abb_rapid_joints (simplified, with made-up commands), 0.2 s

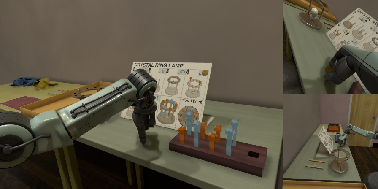R joints 8 27 78 31 -84 -55, 697 34 23, 0 0 -100, 65 76 0, 19, tips 19 29 148, 20 83 150, 8 52 90, -13 48 80. Torso joints 630. Base. Camera 297 -530 397, 56 77 -29, 79 -61 -9
MoveAbsJ [7.5,27.2,78.0,30.7,-84.1,-54.5], v10, fine, tool0;
g_MoveTo 19.2;
Set_thumb [19.4,29.4,148.3];
Set_index [20.3,83.1,150.0];
Set_middle [7.8,52.3,89.7];
Set_ring [-13.2,48.1,79.6];
Set_torso [630.2];
Set_base [0.0,0.0,0.0];

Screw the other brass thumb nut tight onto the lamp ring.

MoveAbsJ [7.4,27.0,77.7,30.7,-83.6,-54.7], v20, fine, tool0;
g_MoveTo 12.1;
Set_thumb [19.4,33.4,148.3];
Set_index [20.3,78.1,150.0];
Set_middle [8.2,52.4,89.9];
Set_ring [-13.2,48.0,79.6];
